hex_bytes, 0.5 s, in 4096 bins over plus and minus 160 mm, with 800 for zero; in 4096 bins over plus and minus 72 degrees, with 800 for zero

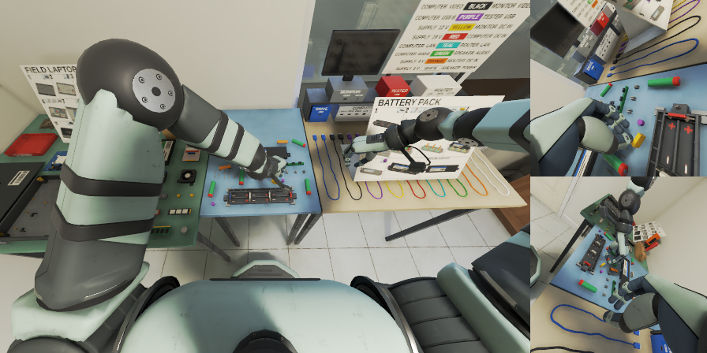R 270 442 322, -1 100 1, -94 -2 35, 12, tips 13 27 105, 20 51 106, 5 52 105, -8 33 56. L 44 545 338, 1 100 1, -51 1 -86, 7, tips 13 -30 104, 20 -49 105, 6 -49 105, -9 -34 55. Base. Head 0 58. Camera 609, 0 85 53, 100 0 0

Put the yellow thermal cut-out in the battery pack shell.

800800800800800800DAD8008008008008008008008008008008008007967E08B57F3807746E9D800800800800800800800800800800800800800800800800800
